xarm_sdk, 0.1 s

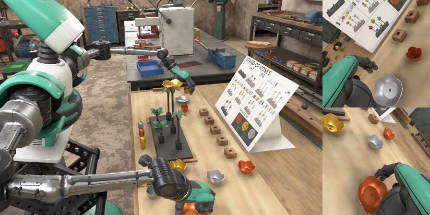R 483 -408 31, 1 0 -100, 87 49 0, 87, tips 15 -4 124, 24 97 125, 6 98 125, -10 41 66, -21 39 59. L 601 345 76, 0 0 -100, -90 43 0, 86, tips 15 3 124, 24 -97 125, 7 -98 125, -10 -41 66, -22 -39 60. Base. Camera 360 -895 598, 9 89 -44, 99 -12 -4
right.set_servo_cartesian([482.8, -408.1, 31.4, 179.7, 0.1, 119.5])
right.set_gripper_position(770)
right.move_thumb(15.0, -4.3, 124.1)
right.move_index(23.7, 97.4, 125.3)
right.move_middle(5.9, 97.9, 124.9)
right.move_ring(-10.2, 40.6, 65.6)
right.move_little(-21.3, 39.4, 59.1)
left.set_servo_cartesian([600.6, 345.1, 76.3, -179.8, 0.1, -115.3])
left.set_gripper_position(761)
left.move_thumb(15.0, 3.4, 124.4)
left.move_index(23.5, -97.3, 125.2)
left.move_middle(6.5, -97.8, 125.0)
left.move_ring(-9.9, -40.6, 66.0)
left.move_little(-21.6, -38.8, 59.7)
base.move(0.0, 0.0, 0.0)

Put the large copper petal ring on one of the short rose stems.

right.set_servo_cartesian([482.8, -408.4, 31.2, 179.7, 0.2, 119.5])
right.set_gripper_position(724)
right.move_thumb(15.0, -0.3, 124.1)
right.move_index(23.7, 94.4, 125.3)
right.move_middle(5.9, 94.4, 124.9)
right.move_ring(-10.3, 40.8, 65.3)
right.move_little(-21.0, 39.3, 59.0)
left.set_servo_cartesian([600.6, 345.2, 76.2, -179.8, 0.1, -115.3])
left.set_gripper_position(763)
left.move_thumb(15.0, 4.1, 124.4)
left.move_index(23.5, -97.5, 125.2)
left.move_middle(6.5, -97.6, 125.0)
left.move_ring(-9.9, -40.6, 65.5)
left.move_little(-21.4, -38.9, 59.7)
base.move(-0.1, 0.0, 0.0)
